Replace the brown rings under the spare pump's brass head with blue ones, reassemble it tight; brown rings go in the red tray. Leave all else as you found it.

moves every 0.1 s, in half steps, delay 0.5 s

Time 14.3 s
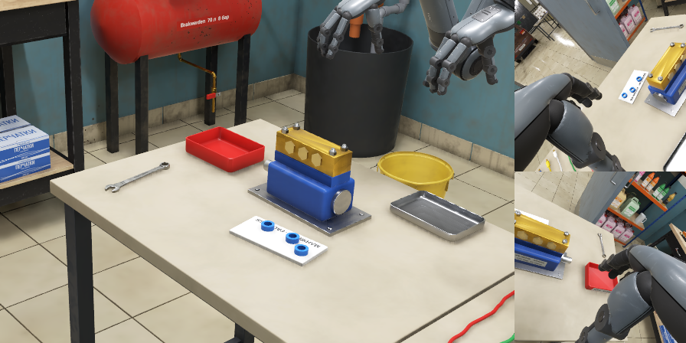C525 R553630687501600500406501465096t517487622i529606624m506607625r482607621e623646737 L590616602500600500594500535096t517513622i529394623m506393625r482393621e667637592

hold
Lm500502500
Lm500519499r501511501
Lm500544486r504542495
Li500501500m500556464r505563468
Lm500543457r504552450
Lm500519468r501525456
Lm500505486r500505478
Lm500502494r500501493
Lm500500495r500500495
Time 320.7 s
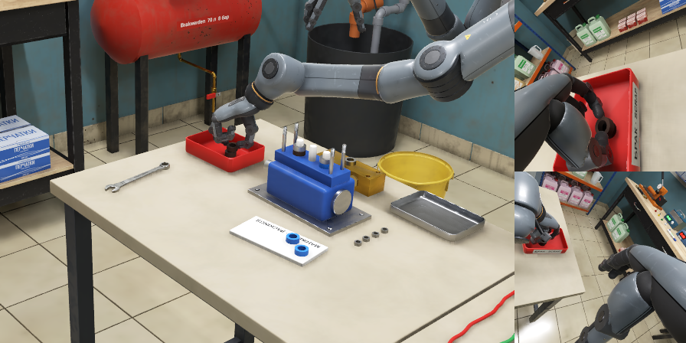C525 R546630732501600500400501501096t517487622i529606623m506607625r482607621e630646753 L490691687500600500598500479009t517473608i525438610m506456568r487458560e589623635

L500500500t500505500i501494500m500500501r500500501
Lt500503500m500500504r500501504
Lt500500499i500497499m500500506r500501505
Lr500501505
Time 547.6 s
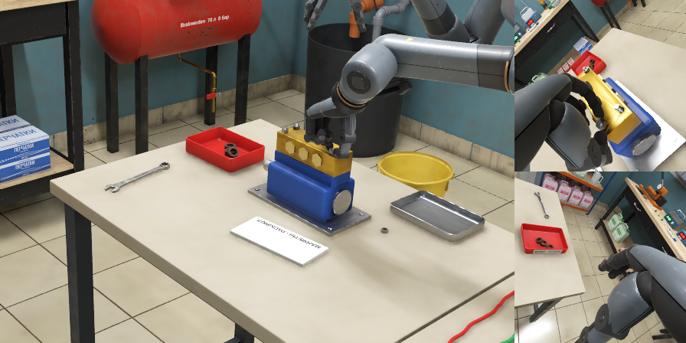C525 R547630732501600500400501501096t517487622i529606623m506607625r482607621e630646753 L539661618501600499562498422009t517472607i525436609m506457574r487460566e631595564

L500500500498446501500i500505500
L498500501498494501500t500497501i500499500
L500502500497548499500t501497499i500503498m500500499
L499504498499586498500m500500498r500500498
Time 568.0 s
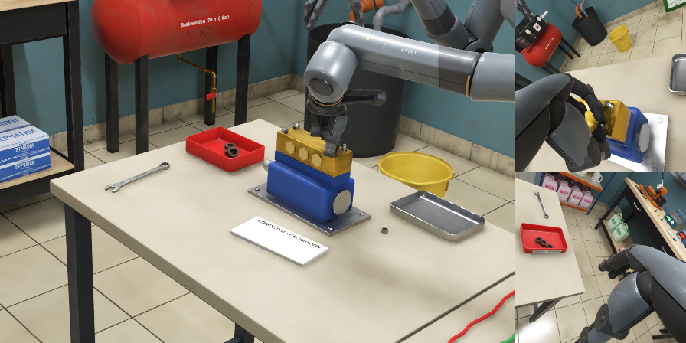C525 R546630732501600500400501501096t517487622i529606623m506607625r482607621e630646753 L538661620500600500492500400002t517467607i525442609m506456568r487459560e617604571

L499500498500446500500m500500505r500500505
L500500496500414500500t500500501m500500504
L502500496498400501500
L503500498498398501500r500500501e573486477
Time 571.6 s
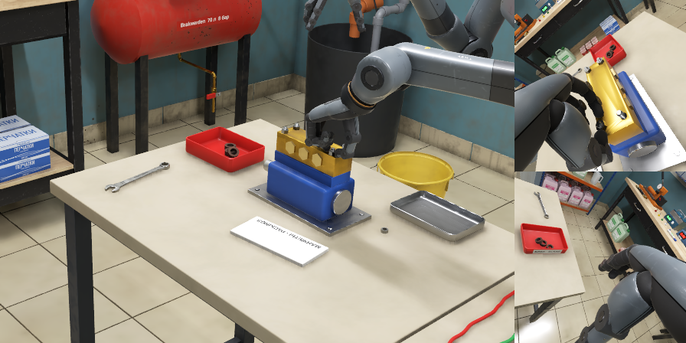C525 R546630732501600500400501501096t517487622i529606623m506607625r482607621e630646753 L539662619501600500582499442008t518471607i525437609m506456573r487459566e638606566

L500502500497538499500t501489496i499508494m500500497r500500497
L500502500500582500500t502486494i499510492
L498500501502600499500i499511492m500500497r500500497
L498502501500602500500t502486494i499514491m500500497r500500497
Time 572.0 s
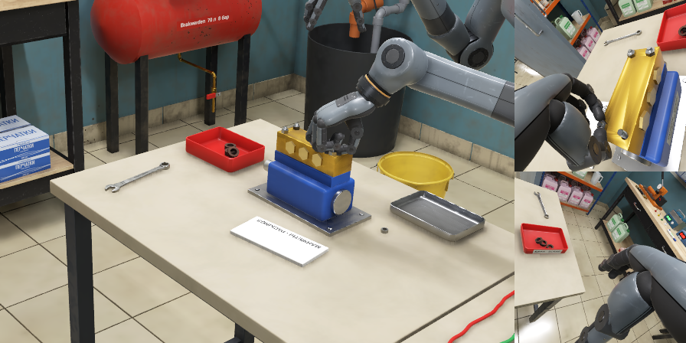C525 R547630732501600500400501501096t517487622i529606623m506607625r482607621e630646753 L539661618500600501599500512002t517468608i525443609m506456575r487459567e642622576

L498502501501598502500t502485493i499515490m500500497r500500497e461426467
L497502499502596499500t502484492i499516489m500500497r500500497
L497502499502598499500t503482491i499518488m500500497r500500497
L497502502501602502500t502486494i499515491
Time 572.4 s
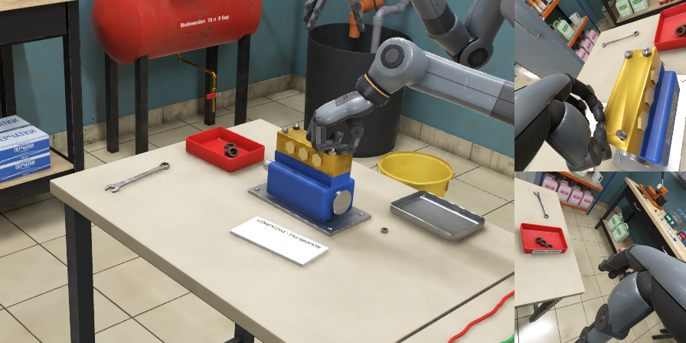C525 R547630732501600500400501501096t517487622i529606623m506607625r482607621e630646753 L539661619500600500600500492001t518467607i525443609m506456573r487459565e642617573

L497502502501602502500t501495498i500506497m500500501r500500501
L497502502502598499500t500501500i500499500
L497502502502566499500t500502500
L498500501500526500500i500498500
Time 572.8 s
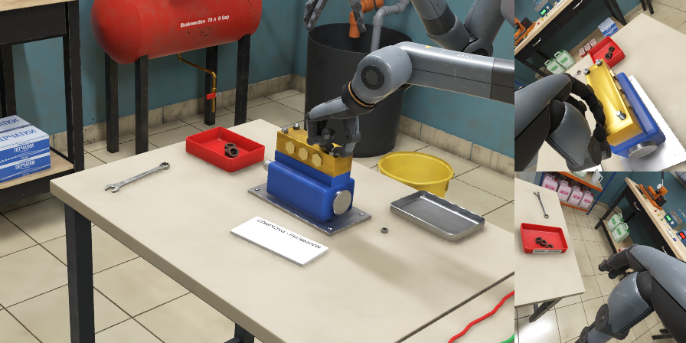C525 R547630732500600500400500501096t517487622i529606623m506607625r482607621e630646753 L539661619501600500569499427000t518467607i525443609m506456569r487459561e635602565

L502500499500506500500t499503500i500497500
Lt500504500i501496500
L501500502t500503500i500496500
Lt500501500i500496500m500500502r500500502
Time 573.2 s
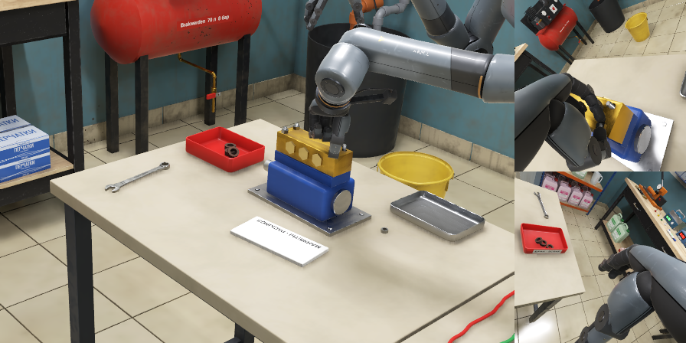C525 R547630732500600500400500501096t517487622i529606623m506607625r482607621e630646753 L539661620500600500502500400001t518467607i525443609m506456569r487459561e619604570

Li500498500m500500503r500500503
Lt500500501m500500504r500500504
L500500500500482500500m500500503r500500503
L501500497500442500500m500500503r500500502
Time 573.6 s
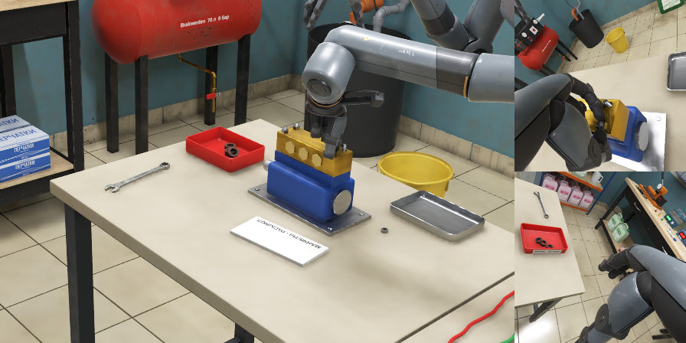C525 R546630732501600500400501501096t517487622i529606623m506607625r482607621e630646753 L538661620500600500490500400005t517469607i525440609m506456569r487459561e617604572

L501500495500410500500
L501500495500400500500r500500501
L501500497500400500500e570492481
L502500499500402500500e567530499
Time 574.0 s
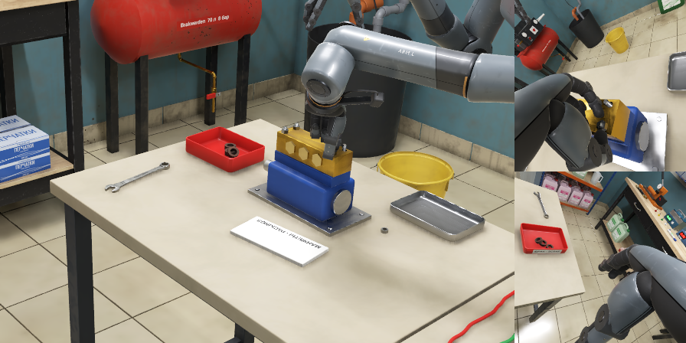C525 R546630732501600500400501501096t517487622i529606623m506607625r482607621e630646753 L538661620500600500490500400008t517471607i525436609m506456572r487459564e617604572

L501500502498402501500t500496500i500504500
L502498499498400501500t500495500i500505500e546572530
L502498496499398503500t500496500i500505500
L502500496499398503500t500502500i500505500
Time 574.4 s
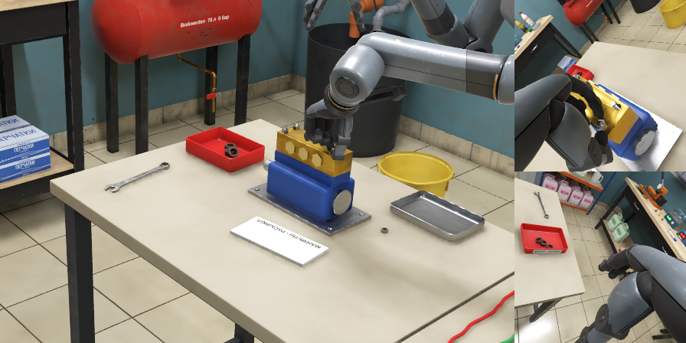C525 R547630732501600500400501501096t517487622i529606623m506607625r482607621e630646753 L538661619501600500545499411008t517471608i525436609m506456575r487459566e629601566

L502500499498412501500i499505500
L501500502498450501500t501500499i500502499
L500502500498500501500t501494497i500505496m500500498r500500498
L500502500500554500500t500496499i500502498m500500497r500500497
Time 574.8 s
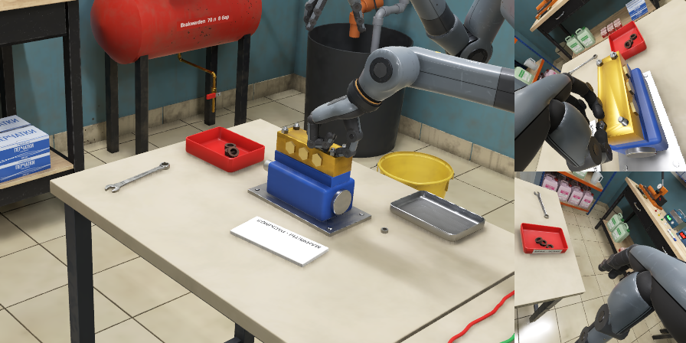C525 R546630732501600500400501501096t517487622i529606623m506607625r482607621e630646753 L539661619502600500593499464004t517469608i525439609m506456575r487459567e641611568

L499500498500588500500t500495499i500504499
L497500499500600500500i499505498m500500497r500500498
L498502501500602500500t500495498r500500498
L498502501500600500500t500494498i499506496m500500498
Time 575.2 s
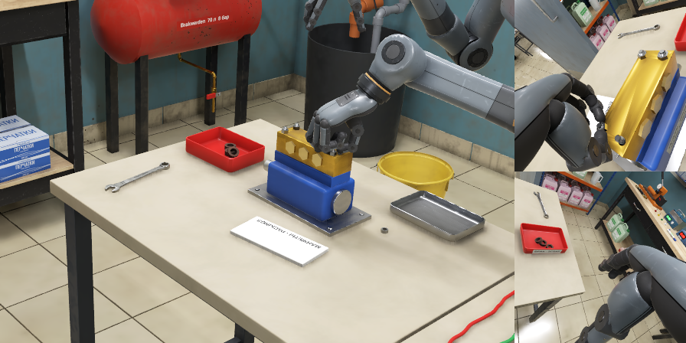C525 R546630732501600500400501501096t517487622i529606623m506607625r482607621e630646753 L539661619500600501598500522003t517470608i525443609m506456575r487459567e642625578

L497502499502598499500t501494498i500507496e445460491
L497502499503598501500t501493498m500500499
L497502502503602501500t501496499i500505498
L497502502503602501500t499499499i500501499
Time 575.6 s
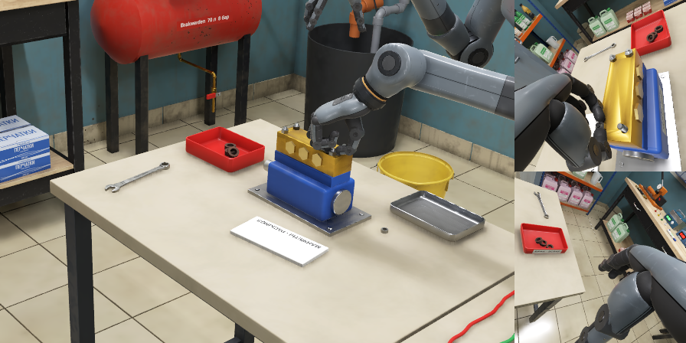C525 R547630732500600500400500501096t517487622i529606623m506607625r482607621e630646753 L539661619500600500595500468002t518468607i525443609m506456572r487459564e641612569

L499502503502590499500t499501500i500500499m500500501
L501500502502554499500t499502500i500499499
L500498500500520500500t500503500i500498500
Lt500503500i500497500
